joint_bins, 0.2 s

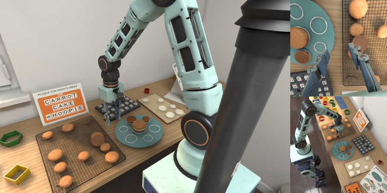R joints -4 22 9 118 -5 38 2, 447 87 143, 3 1 -100, -25 97 0, 51. Torso joints 425. Base. Camera -157 360 647, 69 -53 -50, -59 -80 3

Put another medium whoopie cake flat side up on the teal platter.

110 117 123 139 121 113 160 119 128 128 128 128
